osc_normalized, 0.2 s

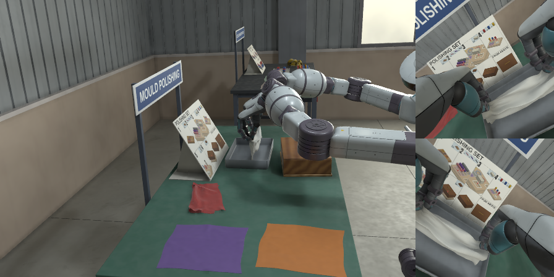R 854 -426 136, 0 -1 -100, 100 0 0, 0, tips 21 49 154, 30 64 155, 5 61 154. L 852 -238 139, 1 0 -100, -100 2 -1, 0, tips 19 -48 153, 31 -62 155, 5 -61 154. Base. Camera 627 1549 733, 22 -92 -31, -98 -21 -6

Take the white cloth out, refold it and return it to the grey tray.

[-0.034, 0.128, 0.107, 0.000, 0.000, 0.000, 0.99, 0.000, 0.000, 0.000, 0.000, 0.000, 0.000, 0.000, 0.000, 0.000, -0.004, 0.140, 0.097, 0.009, 0.007, -0.012, 1.00, 0.000, 0.000, 0.000, 0.000, 0.000, 0.000, 0.000, 0.000, 0.000, 0.000, 0.000, 0.000]
